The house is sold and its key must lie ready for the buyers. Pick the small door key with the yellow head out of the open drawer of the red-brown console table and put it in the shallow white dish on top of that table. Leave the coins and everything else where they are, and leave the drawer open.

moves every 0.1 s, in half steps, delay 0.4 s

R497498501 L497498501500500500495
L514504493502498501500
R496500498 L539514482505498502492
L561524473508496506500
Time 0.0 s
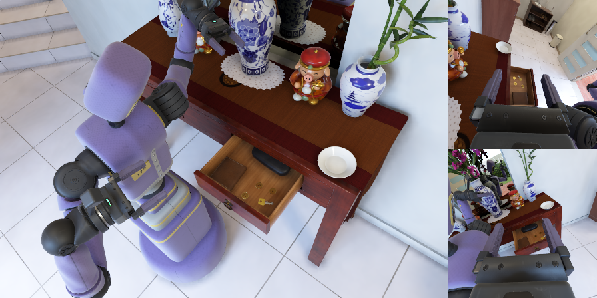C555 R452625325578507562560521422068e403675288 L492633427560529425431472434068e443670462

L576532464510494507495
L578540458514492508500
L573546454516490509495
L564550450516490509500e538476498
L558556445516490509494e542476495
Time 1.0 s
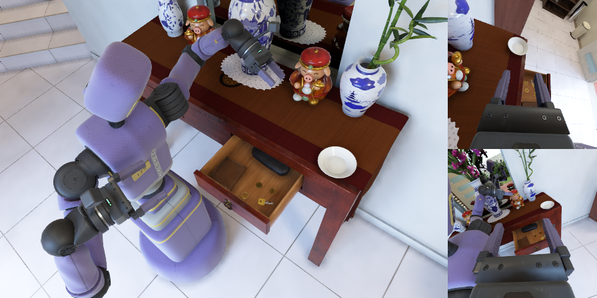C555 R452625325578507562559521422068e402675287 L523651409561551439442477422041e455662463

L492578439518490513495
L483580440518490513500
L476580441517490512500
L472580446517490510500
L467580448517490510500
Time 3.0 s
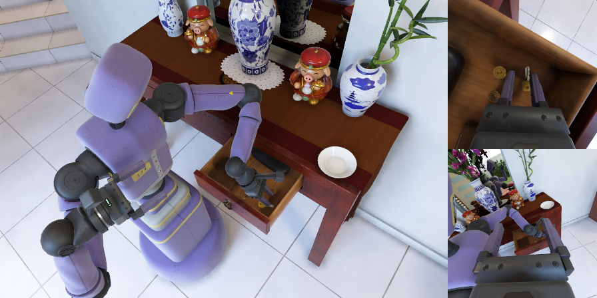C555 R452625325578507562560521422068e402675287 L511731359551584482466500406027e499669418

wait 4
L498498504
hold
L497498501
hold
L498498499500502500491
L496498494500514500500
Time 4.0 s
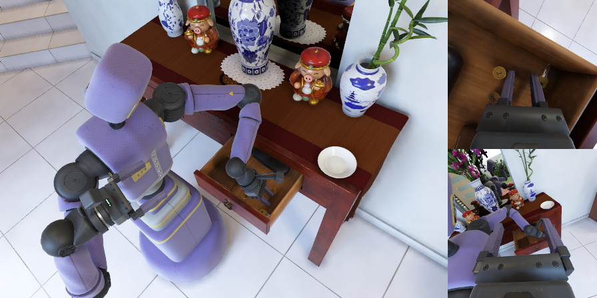C555 R452625325578507562560521422068e402675287 L511731359550584482466500406027e499670418

L493498486501528498483
L493496486499532497500
L494496489498532499491
L494498489500532500500e501486507
L492498488500532500500
L492496488498532499500
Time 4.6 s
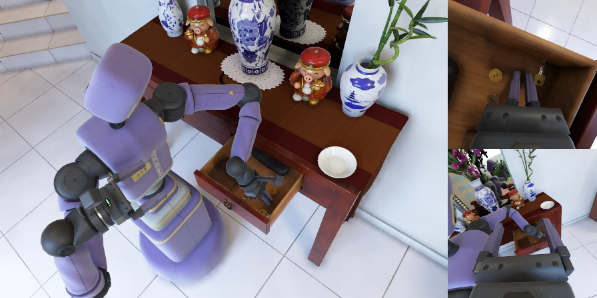C555 R452625325578507562560521422068e402675287 L511731357548584475453501412009e499669419

L492496488498530499500
L492496488500524500500
L493500486500518500500
L493510490
L496518498
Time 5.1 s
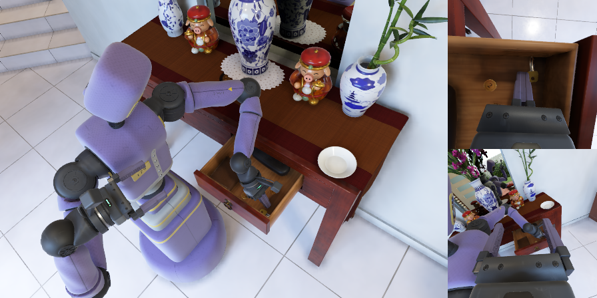C555 R452625325578507562560521422068e402675288 L509731353538584461428500430000e498667422

L497516501
L497510501
hold
L498502505
L498502514
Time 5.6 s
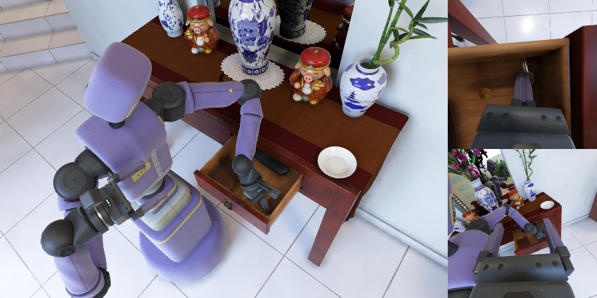C555 R452625325578507562560521422068e402675288 L508734351534584457421500438000e498667421

L496502523
R498498504 L496502524
L496502523
L497502516
L498500510
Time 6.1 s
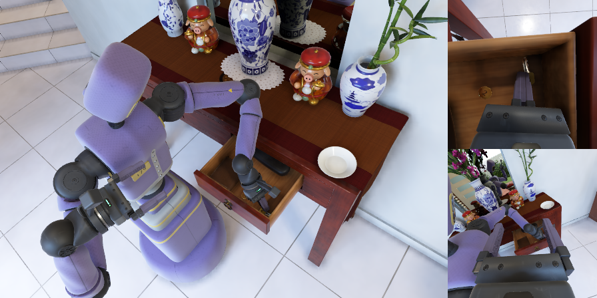C555 R452625324578507562560521422068e402675288 L508734352534584457421500438000e498668422

L499492506
L500484500500498500526
L505478489500494500500
L511478481500488500500
L511492481500488500500e511498470
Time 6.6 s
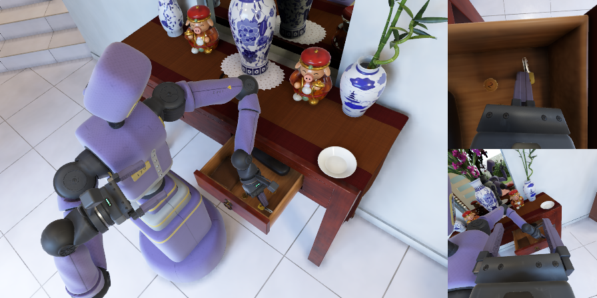C555 R452625325578507562560521422068e402675287 L508734356534584457421500438000e497667426

L509504484500492500500
L504504491500496500500
L499500497
L500498500
hold
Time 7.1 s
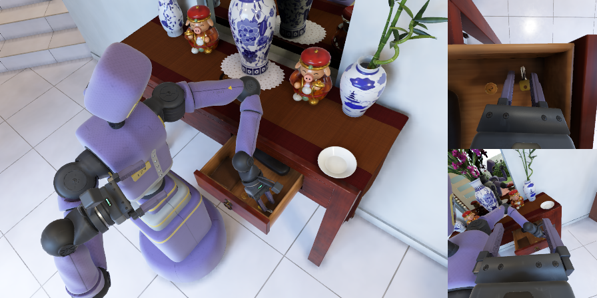C555 R452625325578507562560521422068e402675287 L510731353537584460426500433026e498666422

hold
L497500501
L498510499
L498520499
L496516498
L497508501
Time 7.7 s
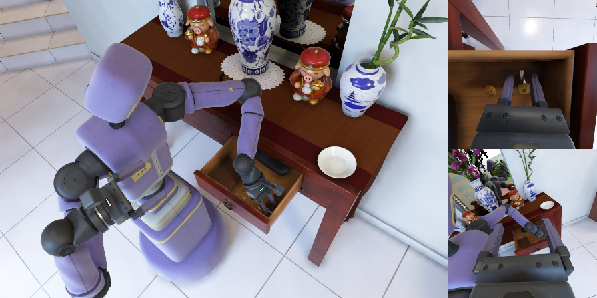C555 R452625325578507562560521422068e402675287 L511731352537584460427500432026e499666421

L499504502
hold
hold
L497502501500500500482
hold
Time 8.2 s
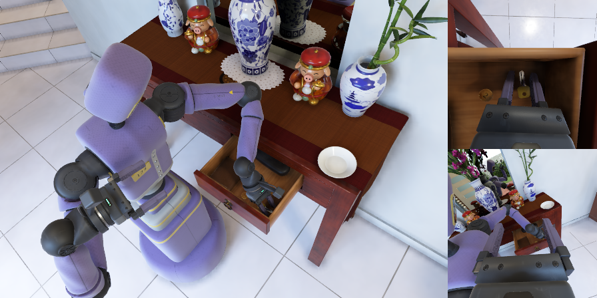C555 R452625325578507562560521422068e402675287 L511735351537584460427500432026e499668419

hold
L499502502
L499502502500500500497
hold
hold
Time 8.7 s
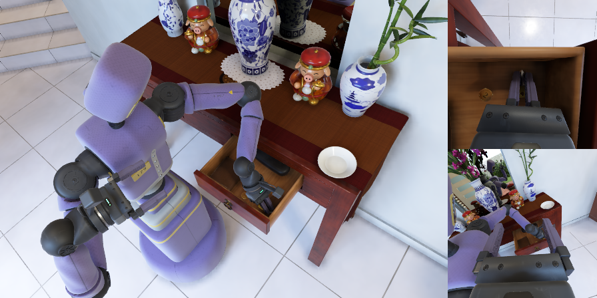C555 R452625325578507562560521422068e403675287 L511735351537584460427500432008e499668419

hold
L498488505
L496472509
L501452513
L507438519500498500500
L517428525500494500500
L530418531500490500500
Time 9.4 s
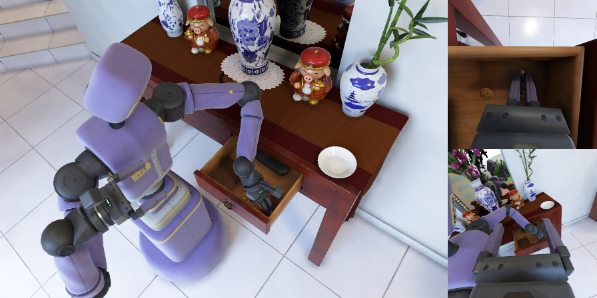C555 R452625325578507562560521422068e402675287 L510734352537584460427500432008e499668420

L543416535500486500500
L552420535500482500500
L559424534502482501500
L567428532503482499500e498476505
L575434529501480498500e502480495
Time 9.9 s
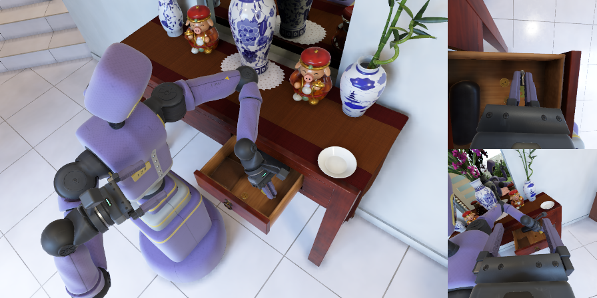C555 R452625325578507562560521422068e402675287 L514716357539584462430500429008e496660430

L580440527500480500500e508482488
L584450523500482500500
L588458518501482498500
L589472512501484498500
L584490503499488497500
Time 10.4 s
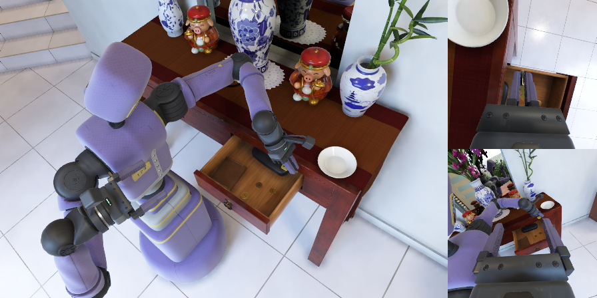C555 R452625325578507562560521422068e402675287 L532696367545584469443500418008e494653435

L567508497500492496500
L548520495
L528526495
L513524495
L503514497
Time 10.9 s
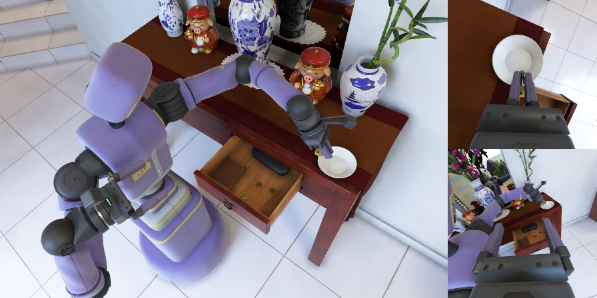C555 R452625325578507562559521422068e402675287 L557687371548585476456499410008e498650426

hold
hold
hold
hold
hold
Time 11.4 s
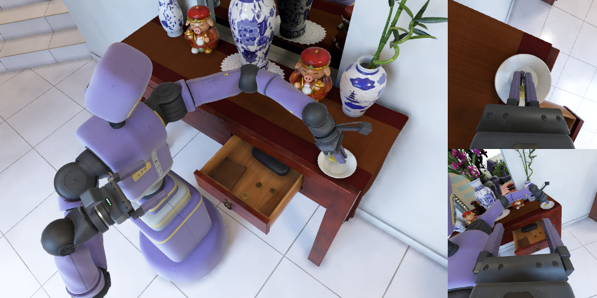C555 R452625325578507562560521422068e402675287 L565693369549584477457500410008e500652420

L496498500
L494498499
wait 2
L495512496500502500500
L494524493
L495520496
L496512500500500500511
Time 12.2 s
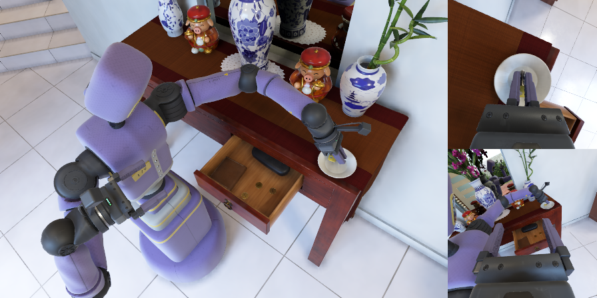C555 R452625325578507562560521422068e402675287 L565693369550584477458500409008e500652420

hold
hold
L497498501
L497496501
L495486502
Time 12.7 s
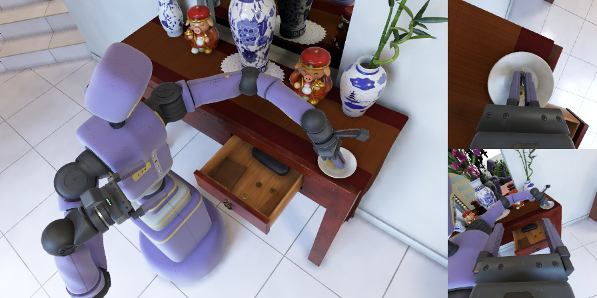C555 R452625325578507562560521422068e402675287 L564698368549584477457500410013e500654419

L492472503498500499529
L485456504
L479442508500500500535
L469436515
L461438518
L459448519
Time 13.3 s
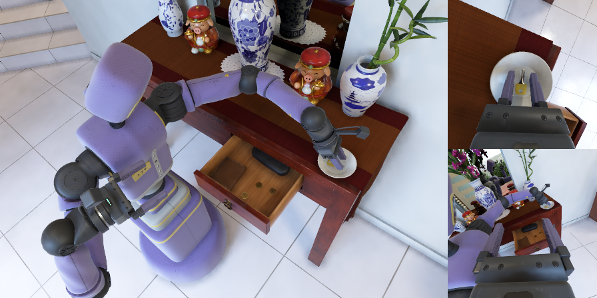C555 R452625325578507562560521422068e402675287 L564695369549584476457500410033e500653420

L461460518
L476476509
L492492503
hold
hold
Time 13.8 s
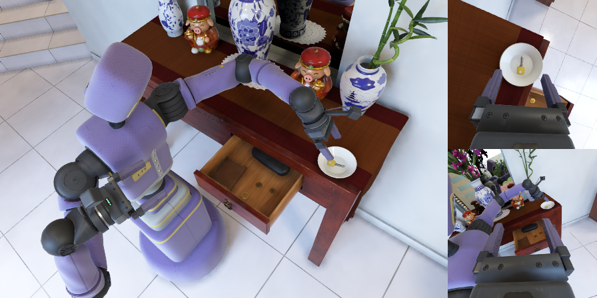C555 R452625325578507562560521423068e402675287 L556680373550584476457500410068e497649428

hold
L496498500
hold
hold
hold
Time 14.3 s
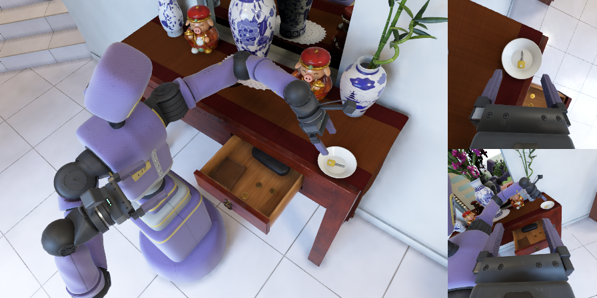C555 R452625325578507562560521422068e402675287 L553677374549584476457500410068e496649430

hold
hold
hold
hold
hold
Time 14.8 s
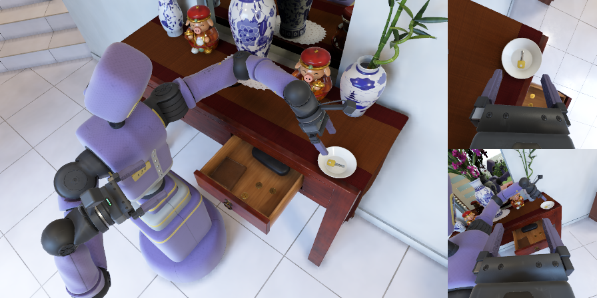C555 R452625325578507562560521422068e402675287 L553677374549584476457500410068e496649430

done
